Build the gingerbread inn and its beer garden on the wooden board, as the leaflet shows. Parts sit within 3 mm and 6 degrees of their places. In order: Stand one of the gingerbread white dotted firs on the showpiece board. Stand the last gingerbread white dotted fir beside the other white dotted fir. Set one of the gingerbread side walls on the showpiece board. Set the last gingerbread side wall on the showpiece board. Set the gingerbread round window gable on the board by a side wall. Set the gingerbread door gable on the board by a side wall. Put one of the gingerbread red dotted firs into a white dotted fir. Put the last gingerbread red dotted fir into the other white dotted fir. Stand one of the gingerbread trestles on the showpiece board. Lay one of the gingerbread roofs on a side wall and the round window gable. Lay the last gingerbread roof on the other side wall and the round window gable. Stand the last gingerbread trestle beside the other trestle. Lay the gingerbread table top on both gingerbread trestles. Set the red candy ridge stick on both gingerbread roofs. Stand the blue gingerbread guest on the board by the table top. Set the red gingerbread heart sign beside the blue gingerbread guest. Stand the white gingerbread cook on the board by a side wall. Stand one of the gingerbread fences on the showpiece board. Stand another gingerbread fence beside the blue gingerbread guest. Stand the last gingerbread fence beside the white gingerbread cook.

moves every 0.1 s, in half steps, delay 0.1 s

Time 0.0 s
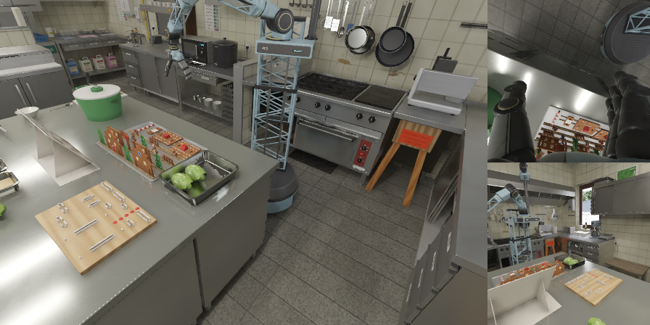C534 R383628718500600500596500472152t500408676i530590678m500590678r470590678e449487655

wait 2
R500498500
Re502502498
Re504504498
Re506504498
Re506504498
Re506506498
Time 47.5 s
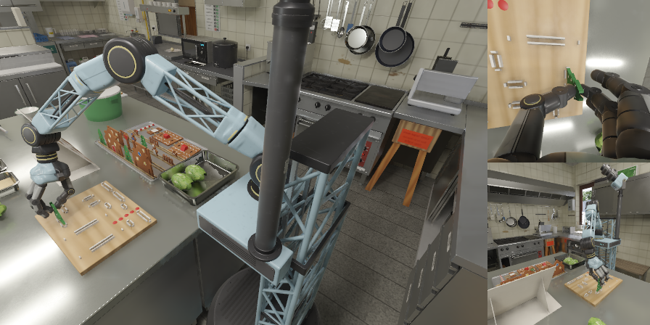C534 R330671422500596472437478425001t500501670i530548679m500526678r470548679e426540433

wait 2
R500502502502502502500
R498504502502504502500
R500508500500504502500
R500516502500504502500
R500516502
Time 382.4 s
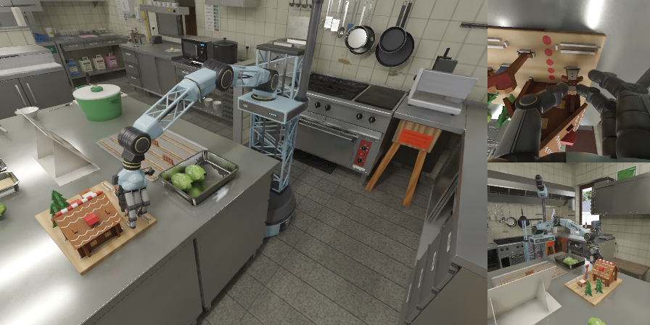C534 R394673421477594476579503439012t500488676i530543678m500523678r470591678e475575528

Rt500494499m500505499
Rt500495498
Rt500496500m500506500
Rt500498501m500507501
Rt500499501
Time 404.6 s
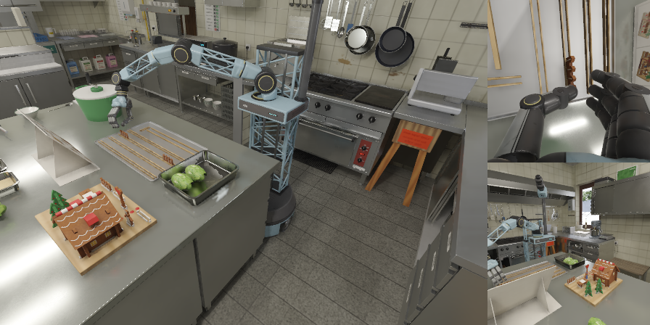C534 R315679611503588453432467434021t500504666i530548678m500548678r470548678e418570629

R498540500
R498538498
R498532496
R496516494
R494506492
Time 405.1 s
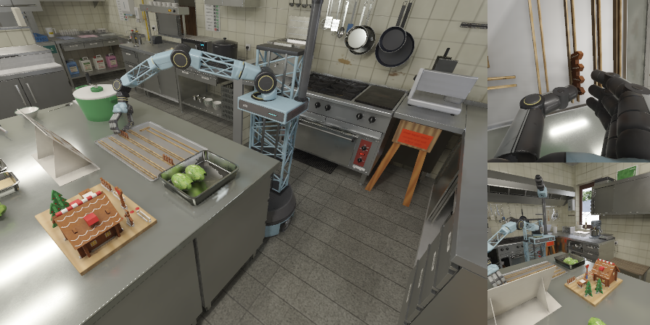C534 R315689610503588453432467434021t500504666i530548678m500548678r470548678e416577630

hold
R500500496
hold
hold
Rm500492500
Rm500493501
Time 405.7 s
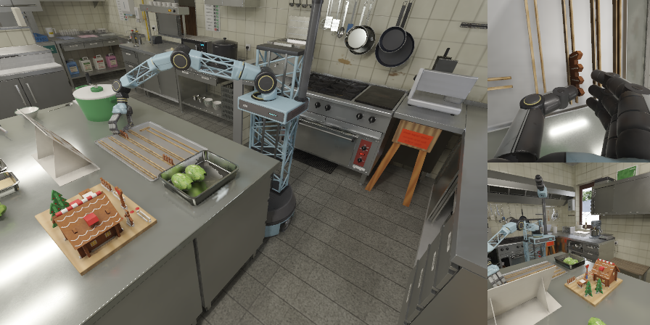C534 R314689609503588453432467434021t500504666i530548678m500548678r470548678e416578630

Rm500493501
Rm500494501
Rm500493500
Rm500492500
Rm500492500
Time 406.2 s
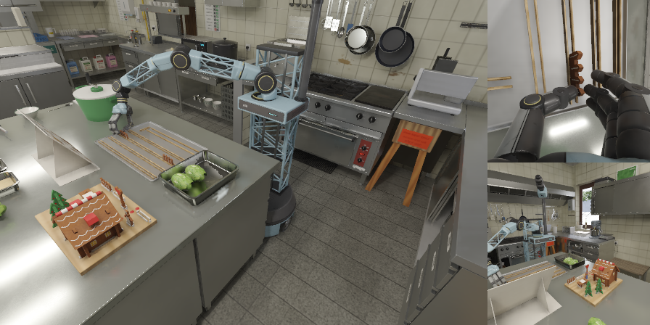C534 R314689609503588453432467434011t500504666i530548678m500538679r470548678e416578630

Rm500493500
Rm500493499
Rm500494499
Rt500500501m500491498
Rt500499502m500491498
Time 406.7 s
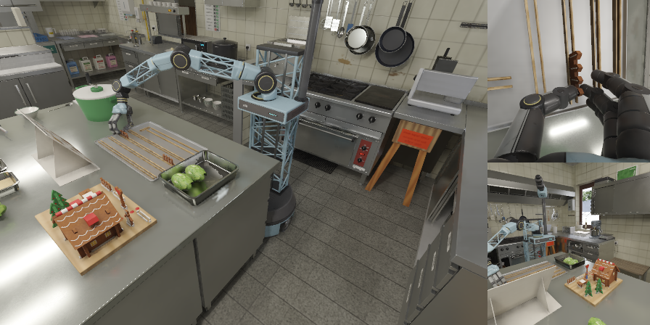C534 R314689609503588453432467434003t500504667i530548678m500530679r470548678e416578630

R500498500m500491498
R500490500t500499502m500491498
R502482498
R506472488t500501500
R507468478e507472480
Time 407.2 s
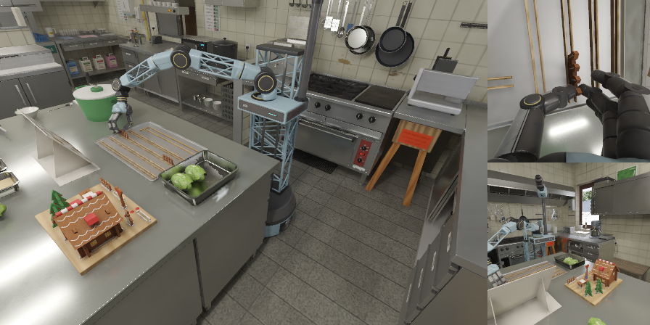C534 R314687609503588453432467434002t500502669i530548678m500527679r470548678e416577629

R507474474
R507486478
R506496488
hold
hold
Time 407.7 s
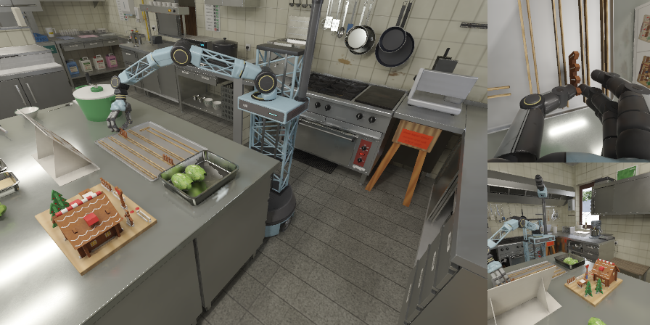C534 R316682604503588453432467434002t500501669i530548678m500527679r470548678e418571625

R505496484
R513494463500500498500
R521492435502498498500
R529492417
R532490405
